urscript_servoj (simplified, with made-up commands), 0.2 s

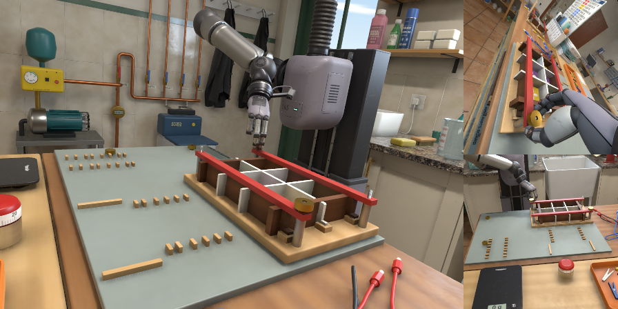R joints 122 23 68 135 66 47 -105, 321 105 101, 0 0 -100, 62 78 0, 29, tips 13 18 104, 20 60 105, 5 61 105, -8 34 55. Torso joints 755. Base. Camera 807 693 261, -55 -79 -25, -83 54 12
servoj([2.1213, 0.3960, 1.1837, 2.3615, 1.1443, 0.8200, -1.8270])
rq_move(162)
set_thumb([0.013, 0.018, 0.104])
set_index([0.020, 0.060, 0.105])
set_middle([0.005, 0.061, 0.105])
set_ring([-0.008, 0.034, 0.055])
set_torso([0.755])
set_base([0.000, 0.000, 0.0000])

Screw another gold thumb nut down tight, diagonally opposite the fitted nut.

servoj([2.1202, 0.3946, 1.1842, 2.3613, 1.1422, 0.8266, -1.8146])
rq_move(167)
set_thumb([0.013, 0.020, 0.104])
set_index([0.020, 0.058, 0.105])
set_middle([0.005, 0.059, 0.105])
